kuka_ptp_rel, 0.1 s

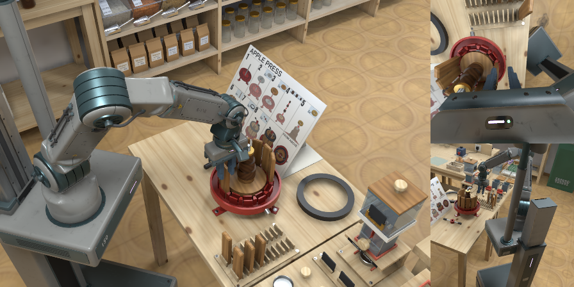R joints 27 32 64 117 -37 53 -81, 452 167 1004, 0 0 -100, -68 -73 0, 24. Torso joints 550. Base. Camera 647 -654 1936, -19 69 -70, 97 26 0

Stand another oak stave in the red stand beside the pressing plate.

PTP_REL {A1 3.65, A2 0.85, A3 0.35, A4 0.38, A5 -1.26, A6 -0.18, A7 -2.41}
